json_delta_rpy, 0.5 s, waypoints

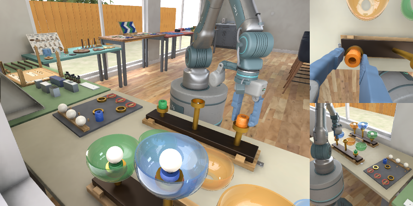R 209 445 153, 0 0 -100, 18 -98 0, 46. Base. Camera 737 805 484, -43 -79 -44, -88 47 1

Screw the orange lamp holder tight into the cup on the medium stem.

{"arm": {"position": {"x": 3.3, "y": 2.9, "z": -0.3}, "rotation": {"roll": 0.1, "pitch": -0.3, "yaw": 12.9}}}
